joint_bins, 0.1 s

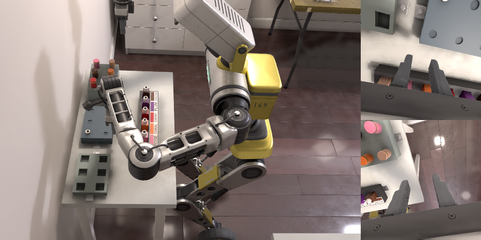R joints 136 61 -125 98 -69 93 -149, 424 -343 205, 0 0 -100, 0 -100 0, 40. L joints 88 30 -85 102 90 -95 72, 425 88 93, -1 0 -100, 1 -100 0, 30. Torso joints 329. Base. Camera 301 938 1153, -8 -64 -76, -100 3 8

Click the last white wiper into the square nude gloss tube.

128 128 128 128 128 128 128 93 126 118 127 103 125 130 113 70 128 128 128 128
